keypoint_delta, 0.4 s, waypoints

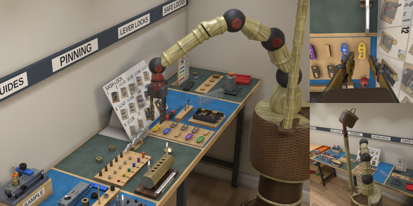R 13 1067 2069, 1 100 0, -90 1 44, 39. Base. Camera 1137, 0 43 90, 100 0 0

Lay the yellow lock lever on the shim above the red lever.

R497538499499501498500501500 B500500500
